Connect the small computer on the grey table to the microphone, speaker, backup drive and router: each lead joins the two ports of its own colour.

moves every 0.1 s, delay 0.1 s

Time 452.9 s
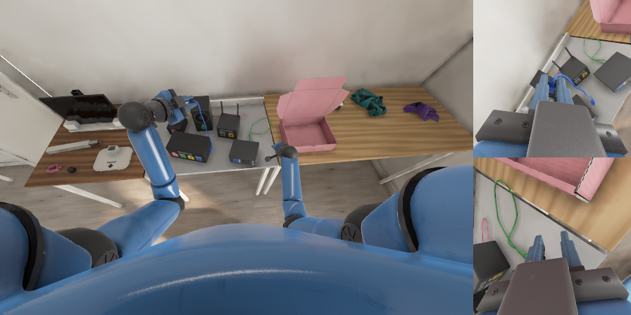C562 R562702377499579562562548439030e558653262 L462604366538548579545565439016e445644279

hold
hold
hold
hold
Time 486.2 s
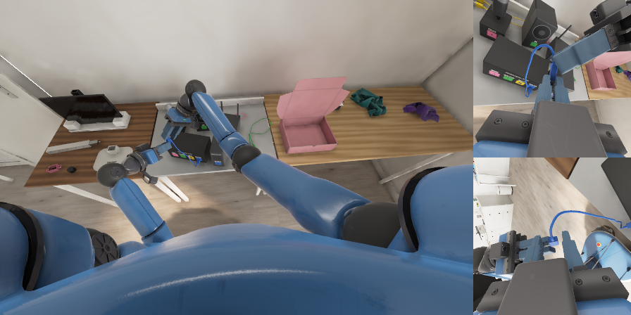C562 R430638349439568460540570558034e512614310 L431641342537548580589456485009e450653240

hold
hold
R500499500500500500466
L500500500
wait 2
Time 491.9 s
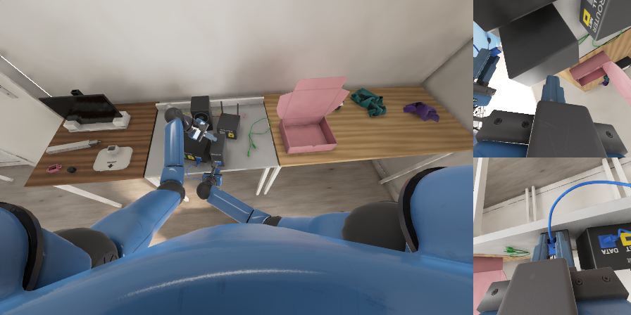C562 R475707340508573568400502509016e539651260 L475669370564577506547454575000e445639288

hold
hold
R501500503499500500500 L501501500
R501500506 L502504500
R501499509498499501500 L504508500
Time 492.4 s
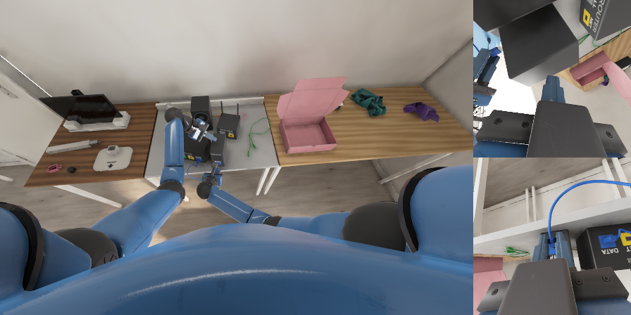C562 R475707341508573567400502509016e539651261 L475669370564577506547454575000e445639288

R501499511498499501500 L505510500
R501500512498499501500 L504511500
R501500510 L503511500
R501500506 L502509500
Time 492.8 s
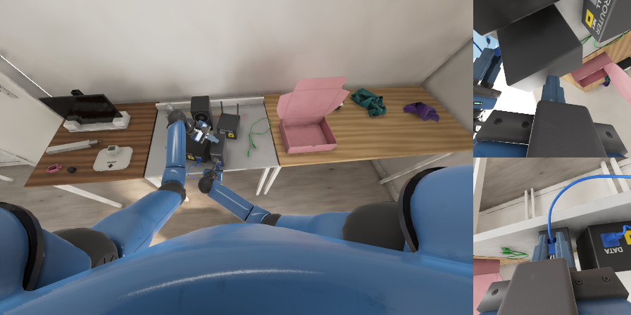C562 R476707345506575565400501508016e538650263 L477673370564577506547454575000e446640287

R500500504 L502509500
R500500505
L501509500498500500500
hold
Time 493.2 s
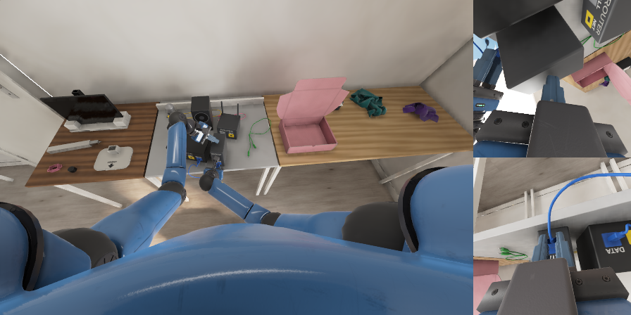C561 R476707348506576565400501508016e537650265 L477674371564576507547453575000e446640289

hold
R501500505
R501500508
R501500511
R502500515 L502509499
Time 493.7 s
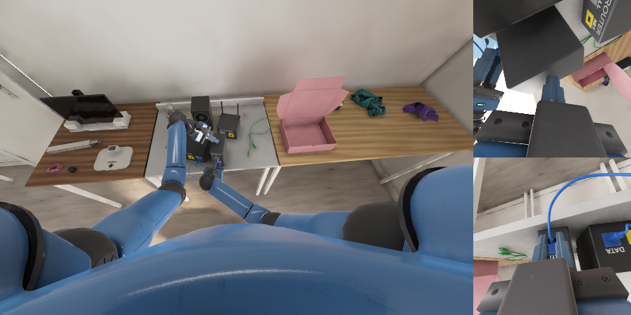C561 R476707348505576565400501507016e537650265 L477674371565576507547453575000e446640289

R502500517 L502509498
R501499514
R501499512 L501509497
hold
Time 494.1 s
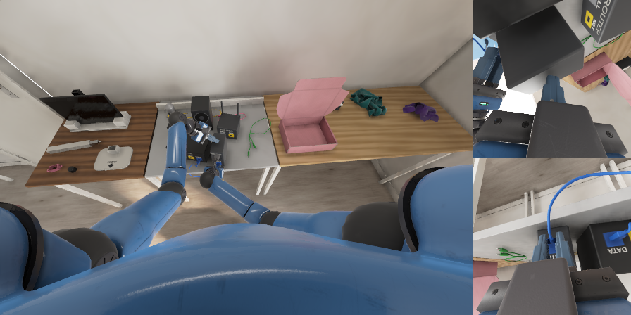C561 R476707349505577564400501507016e537650266 L477674371564576508547453575000e446640289

R501499508 L502509498
R501499505 L502509499
L502509500
R501499505
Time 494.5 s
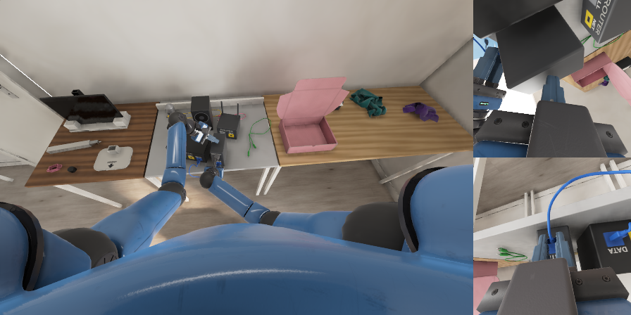C561 R476707349505577564400501508016e537650265 L477674371565576508547453575000e446640288

hold
hold
R500499502
R500499500502500499512
hold
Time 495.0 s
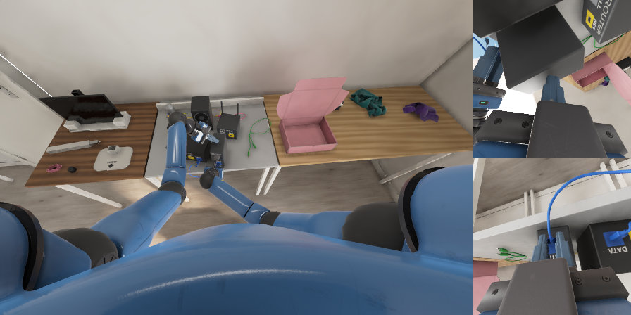C561 R476707349505576564400501508016e537650265 L477674371565576507547454575000e446640288

hold
hold
hold
R500501501500500500500
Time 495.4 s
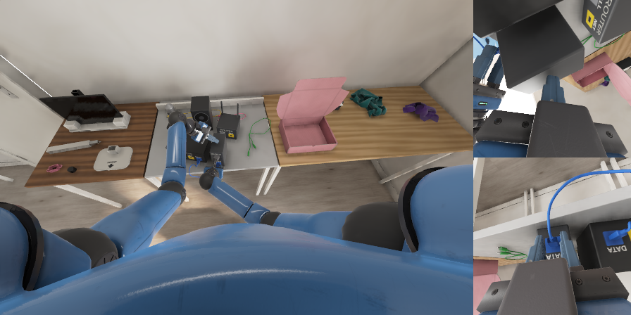C561 R476707349506576565400501508028e537650265 L477674371564576507547454575000e446640289

R500501501
R500498499 L502508501
R500494497 L502506500
R500490494 L501502500
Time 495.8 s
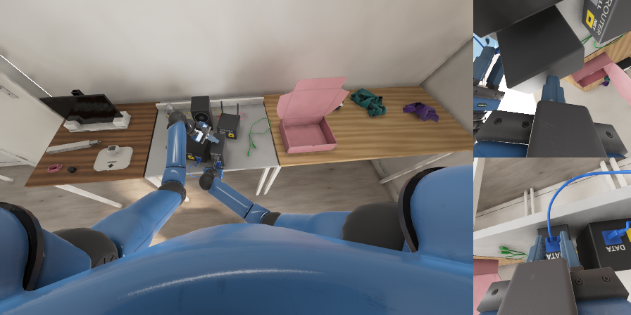C561 R476706348506576565400501508028e537650264 L477674371564576507547454575000e446640289

R500488492 L500497500
R501489493 L497489499501501501500
R504489495501501501500 L494483498503503501500
R511483497502502503500 L495485494508507502500
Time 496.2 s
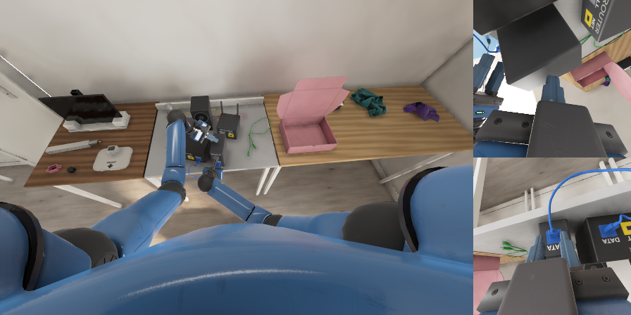C562 R476701344506576565400501508028e539651261 L476671370564577506548454574000e446640287

R519476498502503505500 L499489491513513504529
R527469498503504506500 L504494489517518507500
R532466497504504507500 L507497488520520508500
R534467498504505508500 L508498487521522508500
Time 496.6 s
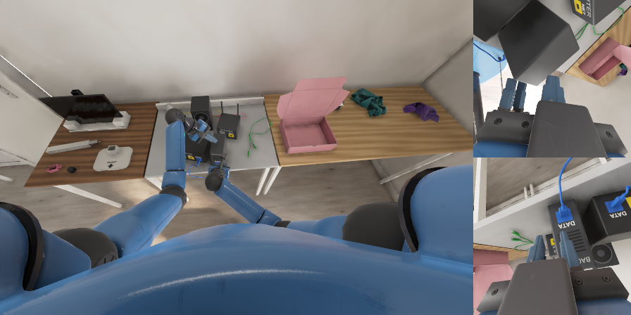C562 R486689343503573568401492513028e547653257 L477667366559580510566445550000e447642284

R534469499504505508500 L508498486520523508500
R533473499503505508500 L508498487518524509500
R533478500502505508500 L509498487517524509500
R534482502502505509500 L510498488516525509500
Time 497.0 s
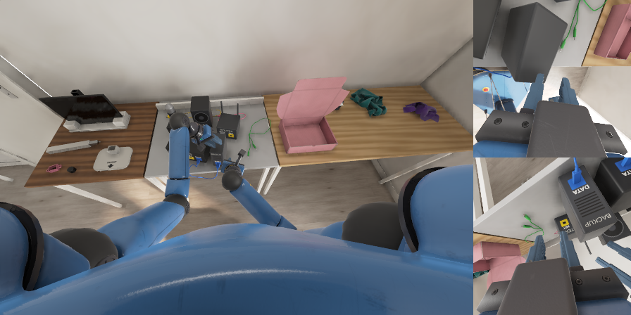C561 R501676343498570571404478519028e558653249 L480666360552584515584447506029e449645278

R534485503501506509500 L511499488515526509500
R532488502501505508500 L512500489513526509500
R529491502500504507500 L511501490511524509500
R522493501500504506500 L508501493508519506500
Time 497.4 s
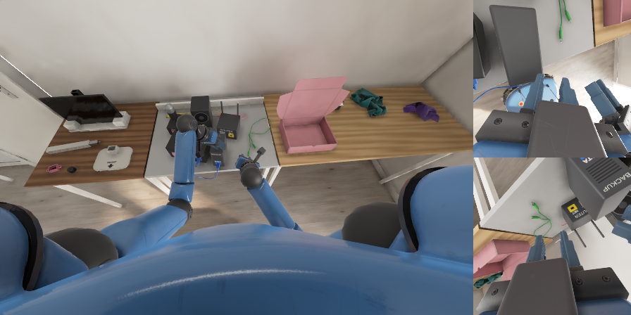C562 R517669344494569572410464526028e564653239 L486665355545588514583465457029e453647274

R514496501500503504500 L505501496505512503500
R506498501 L502501498502506502500
R501499500
hold
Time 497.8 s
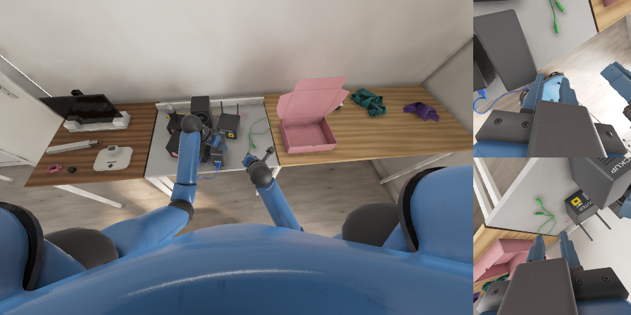C562 R521668344493569572412461529028e565652237 L487666353543589513579470446029e454647274

hold
R500500500
L500499500 B502502497
B507505492
B514509486
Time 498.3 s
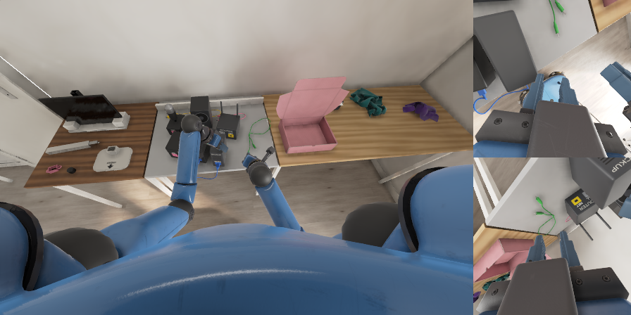C561 R520668344493569572412461529028e565652237 L487666354543589513579470446029e453647274

B519513482
B524516477
B528519472
B531521469
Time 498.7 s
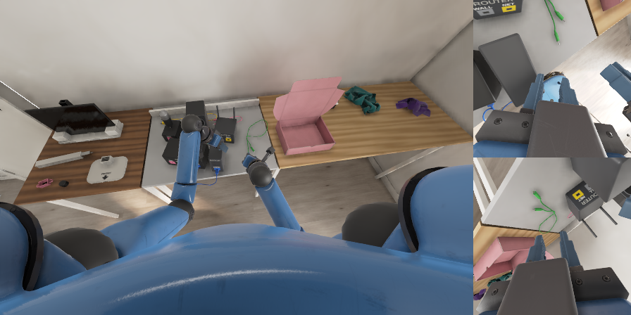C561 R521668344493569572412461529028e566652236 L487666354543589513579470446029e454647272

B533522466
B536523464
B538524462
B538525462
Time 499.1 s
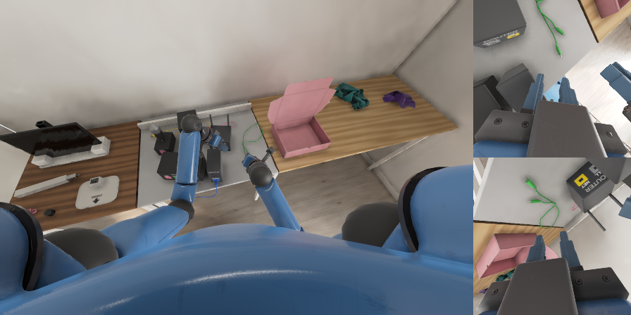C561 R521668344493569572412461529028e566652237 L487666354543589513579470446029e454647272

B538525462
B537525463
B535523464
B532521467
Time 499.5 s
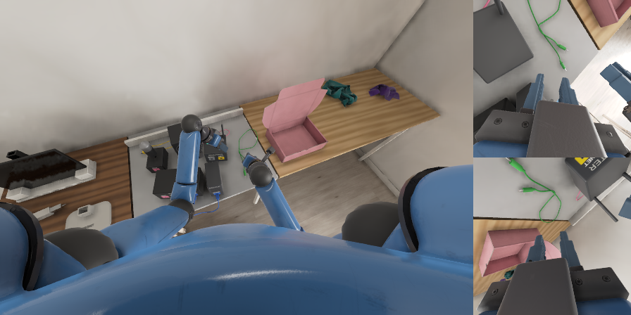C562 R521668344493569572412461529028e567652236 L487666353543589512579469447029e455647271

B529519471
B525517475
B521514479
B516511484
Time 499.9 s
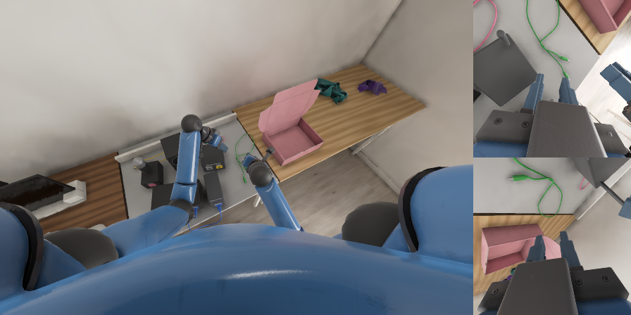C562 R521668344493569572412461529028e566652236 L487666353543589512579469447029e454647272

B511508489
B505504494
hold
hold
